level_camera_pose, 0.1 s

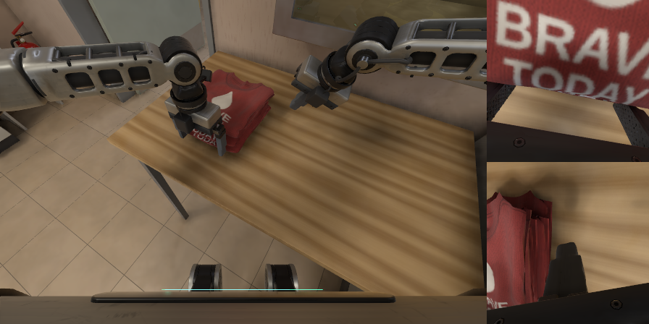R 132 341 406, -32 86 39, 88 42 -23, 0. L -106 396 329, 0 100 0, 87 0 -49, 110. Base. Head 0 56. Camera 1176, 0 83 56, 100 0 0
R533585352468586539588542477000 L474599332500600500587500451110 B500500500 E500500

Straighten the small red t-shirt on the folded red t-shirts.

R533586352 E499499
